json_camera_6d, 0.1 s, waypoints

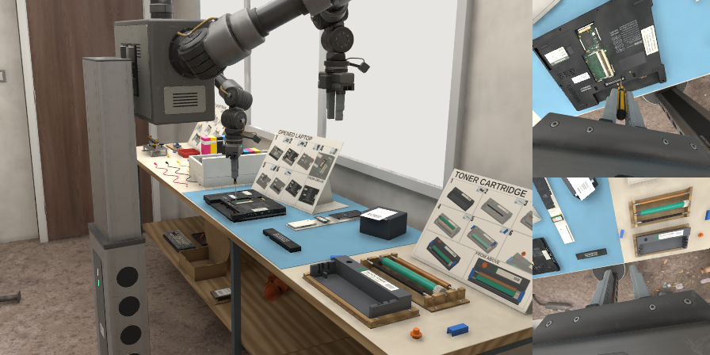R 194 -175 1616, 0 97 24, 48 21 -85, 30. L -118 -12 2154, 1 97 24, -13 24 -96, 14. Base. Camera 1457, 0 -97 -24
{"right": {"position": [0.194, -0.175, 1.616], "rotation": [0.879, -0.114, 0.464, 0.477, 0.211, -0.853], "gripper": 0.030}, "left": {"position": [-0.118, -0.012, 2.154], "rotation": [0.991, 0.026, -0.130, -0.132, 0.242, -0.961], "gripper": 0.014}, "base": [0.000, 0.000, 0.000]}

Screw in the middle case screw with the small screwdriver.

{"right": {"position": [0.195, -0.175, 1.616], "rotation": [0.882, -0.105, 0.459, 0.471, 0.209, -0.857], "gripper": 0.030}, "left": {"position": [-0.117, -0.010, 2.157], "rotation": [0.452, 0.214, -0.866, -0.892, 0.110, -0.439], "gripper": 0.000}, "base": [0.000, 0.000, -0.001]}
